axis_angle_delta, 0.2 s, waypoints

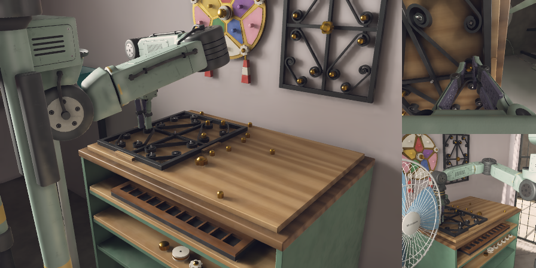R 653 256 53, 2 -1 -100, 14 99 -1, 13. Base. Camera -136 -697 477, 70 62 -36, 66 -75 -2

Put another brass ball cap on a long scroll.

position: -0.2 0.1 -0.3; rotation: -0.58 0.81 0.03 0.5; gripper: 0.8
base: 0.0 0.0 0.0
